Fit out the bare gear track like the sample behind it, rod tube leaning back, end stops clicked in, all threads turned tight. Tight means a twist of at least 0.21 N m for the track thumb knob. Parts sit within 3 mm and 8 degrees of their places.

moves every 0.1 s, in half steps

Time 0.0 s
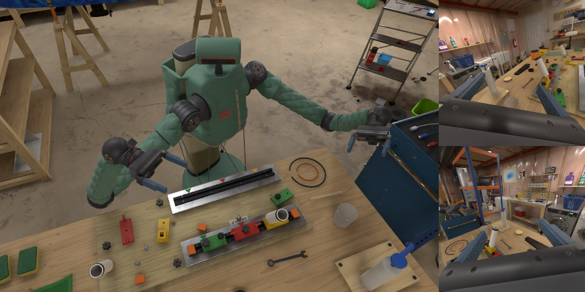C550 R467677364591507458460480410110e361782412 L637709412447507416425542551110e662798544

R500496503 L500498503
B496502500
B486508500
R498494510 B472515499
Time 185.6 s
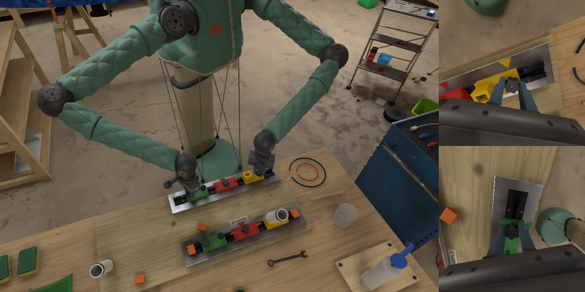C550 R466769403500600500433500574028e357658437 L544769430500600500597500476028e624671521

R500496503500502500514 L501496501500502500514
hold
hold
R500496503 L500496503
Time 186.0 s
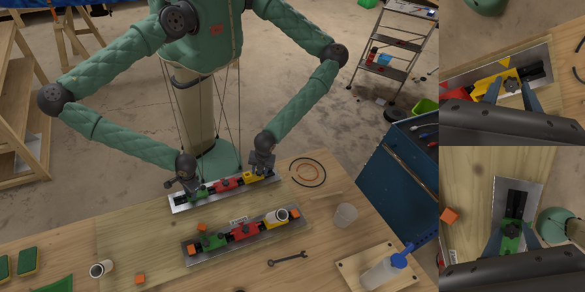C550 R466769403500600501433500575042e357658437 L544768430500600500597500475042e624671520

L499496504
hold
hold
hold
R501476501497498500510 L500480503
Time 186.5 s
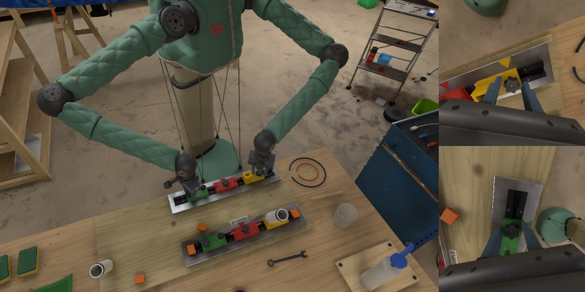C550 R466769403500600501434500575042e357658437 L544768430500600500597500475042e624671520

R503458497496496501500 L500464503
R507460482491490506500 L501456504
R512478469487484510500 L501466504500492500500
R516490456481478513500 L500480503500454500500
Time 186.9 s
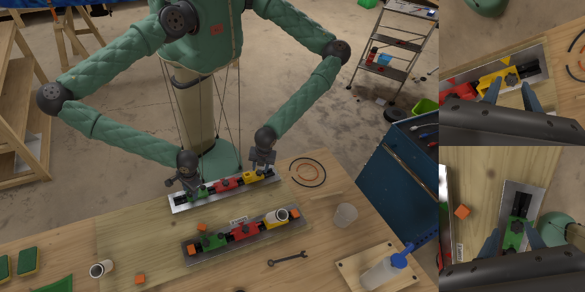C550 R468763399497600495429501570052e358658436 L544762430500600499597500477042e625668521

R519494448479476513500 L499492501500412500500
R519496442477474514500 L500498503500390500500e491538503
R519496445476474515500 L500496503500384500500
R520494446474474514500 L499496504500382500500
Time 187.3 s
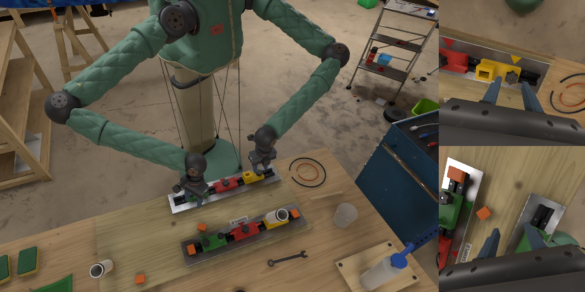C550 R471763388490597479417503556052e363664433 L544761430500600500589500545042e625672522

R520492446476474512500 L499494504500384500500
R519492448477474514500 L499498504499386501500
R520494446477472514500 L503496506499390501500
R519496451477474514500e536526482 L515488521499420504500
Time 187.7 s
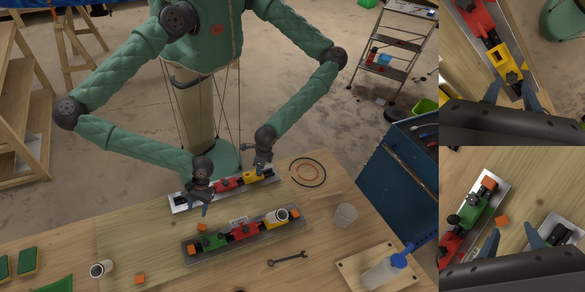C550 R476762376486591461408502538052e368670430 L544761430500600500530500596042e626678524

R519498456480478511500 L531480540496454507500
R516504470486486508500 L543472556494470511500
R507512482490490504500 L550466566493470513500
R503510494 L554464570494466514500
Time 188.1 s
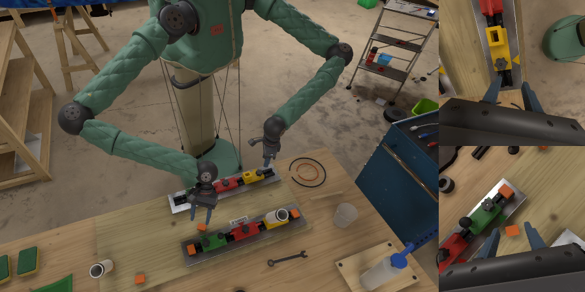C550 R479763369486586451404500528052e372673429 L550757438494600496504504600042e637679538

L554462570494466514500
L554464570494466514500
R499498501 L554464570494466514500
L553466568494468514500
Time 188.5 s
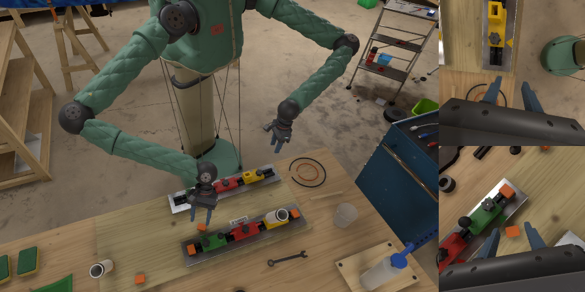C550 R479764368487585449403500526052e371673429 L563749454486598488476508597042e650679558

L557464570493466515500
L556464568493468515500
L556464568494468514500
L554464570494466514500
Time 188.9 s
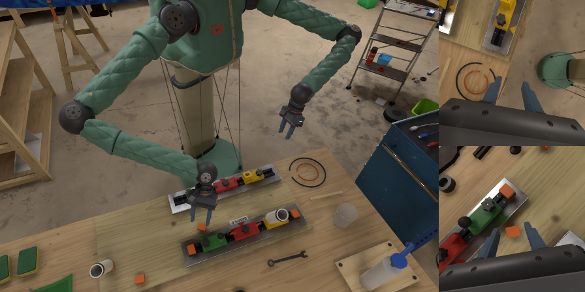C550 R479764368487585450403500526052e371673429 L575742467479596479453509588042e660680582

L553464568494466514500
L556464568493466515500e524490611
L556464568494468514500
L559462568494466514500
